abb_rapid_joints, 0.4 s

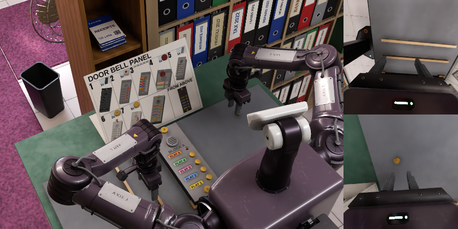R joints 103 43 -126 78 -65 15 37, 554 -325 81, 0 0 -100, -100 4 0, 33. L joints 110 38 -119 118 -69 6 75, 409 143 120, 0 0 -100, 100 -3 0, 80. Torso joints 812. Base. Camera -305 503 1441, 54 -34 -77, -54 -84 0
T_ROB_R: MoveAbsJ [103.4,43.0,-126.0,78.0,-65.4,15.0,37.3], vmax, fine, tool0;
T_ROB_R: g_MoveTo 33.1;
T_ROB_L: MoveAbsJ [109.6,37.8,-118.5,117.8,-68.6,5.9,75.4], vmax, fine, tool0;
T_ROB_L: g_MoveTo 80.2;
Set_torso [811.6];
Set_base [0.0,0.0,0.0];

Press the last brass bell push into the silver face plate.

T_ROB_R: MoveAbsJ [101.2,44.2,-123.7,72.5,-67.3,15.0,31.1], vmax, fine, tool0;
T_ROB_L: MoveAbsJ [109.6,37.8,-118.5,117.9,-68.6,5.9,75.4], vmax, fine, tool0;
